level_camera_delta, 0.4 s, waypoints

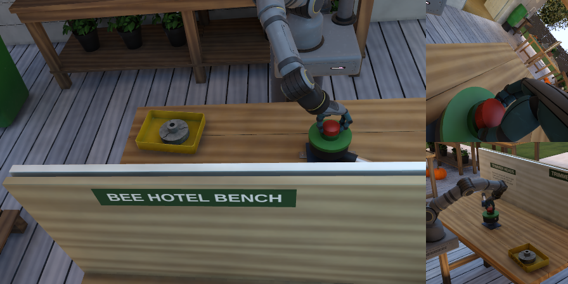R 224 797 732, -1 100 0, 99 1 12, 39, tips 12 13 104, 18 65 105, 3 63 105. Base. Camera 918, -10 74 67, 99 13 0

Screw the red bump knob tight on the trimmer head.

R500500501500626499485t502517497i499489498m500493498 B500500500
